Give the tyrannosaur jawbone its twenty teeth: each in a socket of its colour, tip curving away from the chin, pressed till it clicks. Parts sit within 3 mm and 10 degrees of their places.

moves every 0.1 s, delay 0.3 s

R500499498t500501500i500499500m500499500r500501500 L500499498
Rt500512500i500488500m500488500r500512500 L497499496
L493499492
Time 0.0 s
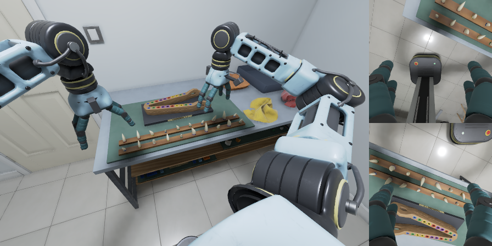C543 R529579364500600500424500435112t519434631i519566631m481566631r481434631e587548320 L444572318499600500577500564112t519566631i519434631m481434631r481566631e416534249 E460544

Rt500511499i500489499m500489499r500511499 L484500485
Rt500511499i500490499m500490499r500510499 L475500477
Rt500512500i500489500m500489500r500511500 L465500468
R500498499t500513500i500488500m500488500r500512500 L457499462
R500498499t500513500i500488500m500488500r500512500 L452499458
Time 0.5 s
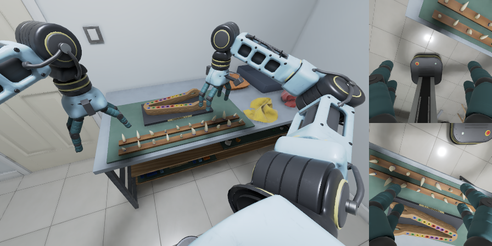C543 R529579364500600500424499435092t519446631i519554631m481554631r481446631e587548320 L442572316499600500577501564112t519566631i519434631m481434631r481566631e413534247 E460544

Rt500512500i500488500m500488500r500512500 L451499456
R500498498t500512500i500488500m500488500r500512500 L451500455
Rt500512500i500488500m500488500r500512500 L451500456e474497451
Rt500512500i500488500m500488500r500512500 L450500456e479495451
Rt500510500i500488500m500488500r500512500 L450499456
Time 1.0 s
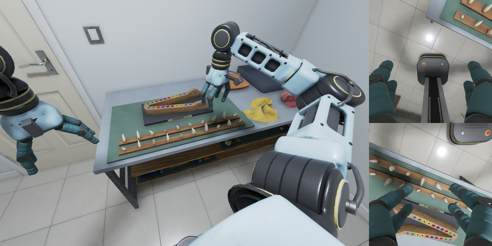C543 R529579364500600499424499435053t519467631i519536631m481536631r481464631e588548320 L422572300500600501577500564112t519566631i519434631m481434631r481566631e397536232 E460544

Rt500505500i500489500m500489500r500511500 L451500456
R500498499t500503500i500494500m500494500r500506500 L450500456
Ri500498499m500498499r500502499 L450500456
Rt500507498i500492497m500492497r500508497 L450499456
Rt500501500i500498500m500498500r500502500 L453499458
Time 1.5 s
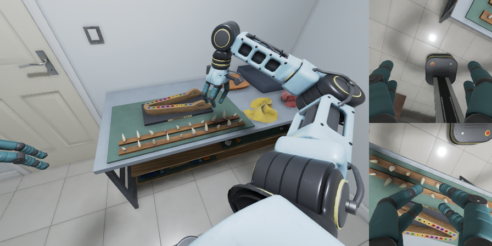C543 R530578364500600499424499435022t519482631i519520631m481520631r481480631e588548321 L400572281500600501577500564112t519566631i519434631m481434631r481566631e387536210 E460544

R500498498i500500501m500500501r500500501 L457500462
Rt500497501 L466500470
R500499499 L476500478
L487499487
hold
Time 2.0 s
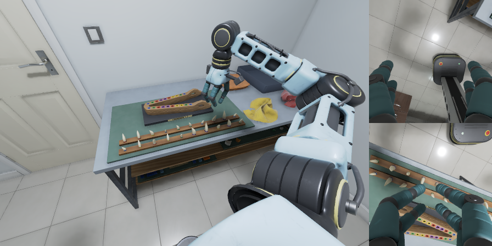C543 R530578364500600500424500435016t519484631i519516631m481516631r481484631e588548321 L380572264500600500577500564112t519566631i519434631m481434631r481566631e384540192 E460544

hold
L500500499
hold
hold
hold
hold
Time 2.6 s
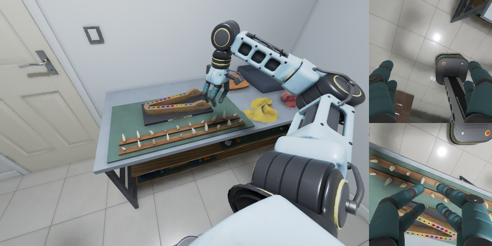C543 R529578364500600500424500435018t519483631i519517631m481517631r481483631e588547321 L375572260500600500577500564112t519566631i519434631m481434631r481566631e384541188 E460544

R501498498 L501499498
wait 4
E510503
E535510
E567520
E591527
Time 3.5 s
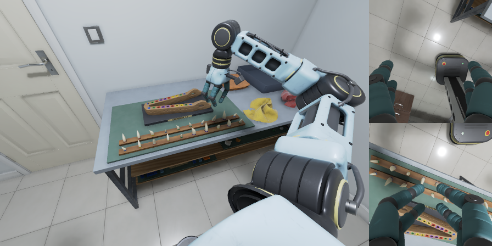C543 R530578364500600500424500435018t519483631i519517631m481517631r481483631e588547321 L375572260500600500577501564112t519566631i519434631m481434631r481566631e384541188 E460544

E596528
E579523
hold
hold
hold
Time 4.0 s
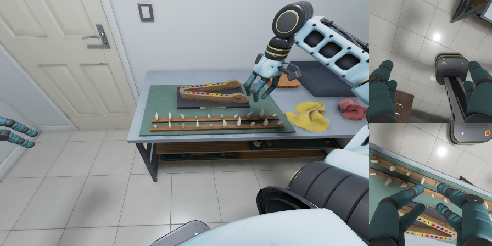C548 R565576352500600500409500458018t519483631i519517631m481517631r481483631e609546294 L388570293499600500591501541112t519566631i519434631m481434631r481566631e377540221 E475548

hold
hold
hold
hold
L500499499
R499495499e500495501 L500495499e500492499
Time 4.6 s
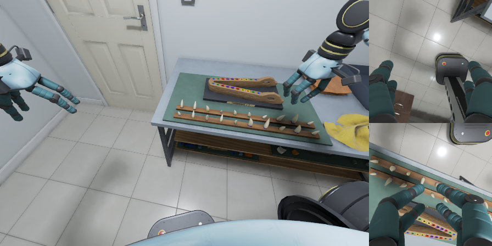C552 R590575336500600500402500479018t519483631i519517631m481517631r481483631e621545270 L405569317499600500598501520112t519566631i519434631m481434631r481566631e378538249 E488552

R499488499e500488501 L500488499e500485499
R500479498e500480501 L500479499e500478499
R500472498e500474501 L499472498e500474501
R500466498e499470502 L499467499e501471501
R500467499e499469502 L500467499e501471502
R500470499e499470501 L500470499e501472501
R500473499e499473501 L500473499e500475501
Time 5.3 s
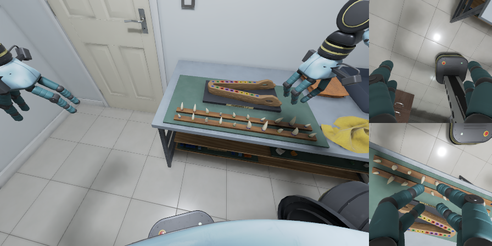C552 R590574335500600500402500479018t519483631i519517631m481517631r481483631e621545270 L405569317499600500598501520112t519566631i519434631m481434631r481566631e378538249 E488552

R500474499e500474501 L500474499e500475500
R500473499e500473501 L500473499e500474501
R500472499e500472501 L500473499e500473500
R499472499e500471500 L500473498e500473500
R499472498e500471500 L500472498e500473500
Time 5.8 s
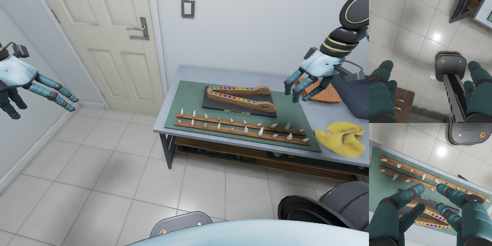C552 R590573336500600500402500479018t519483631i519517631m481517631r481483631e621544270 L405567317499600500598501520112t519566631i519434631m481434631r481566631e379537249 E488552

R499473498e500472500 L500473499e500473500
R500476498e500473500 L499476499e500473500
R500482499e500478500 L500482499e499478499
Re500486500 Le499488499
R500496499
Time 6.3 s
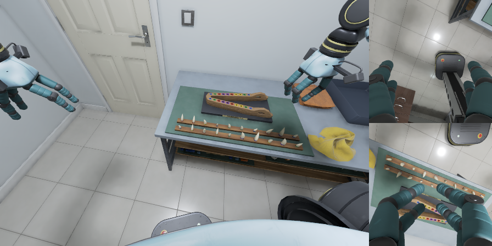C552 R590573335500600500402500479018t519483631i519517631m481517631r481483631e621544270 L405567317499600500598501520112t519566631i519434631m481434631r481566631e379538249 E488552

R500498499
hold
hold
hold
B502500499
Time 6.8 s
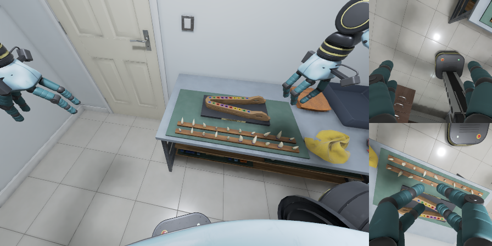C552 R590575336500600500402500479018t519483631i519517631m481517631r481483631e621545270 L405569317499600500598501520112t519566631i519434631m481434631r481566631e378538249 E488552

B507499495
B514499489
B523498484
B531497478
B538495473
B544495469
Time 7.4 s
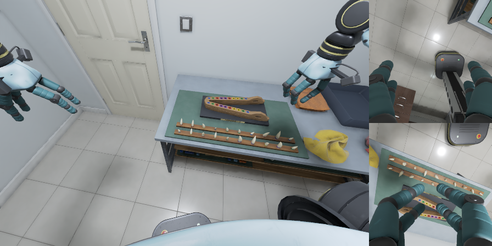C551 R590575336500600500402500479018t519483631i519517631m481517631r481483631e621545272 L405569317499600500598500520112t519566631i519434631m481434631r481566631e378538250 E488552

B549494466
L500499499 B553494462
B555493460
B556493460
B556493460
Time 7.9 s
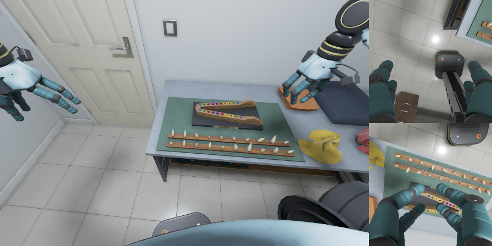C552 R590575336500600500402500479018t519483631i519517631m481517631r481483631e621545271 L405569317499600500598501520112t519566631i519434631m481434631r481566631e379538249 E488552

B555493460
B553494462
B549494465
B544495469
B539496473
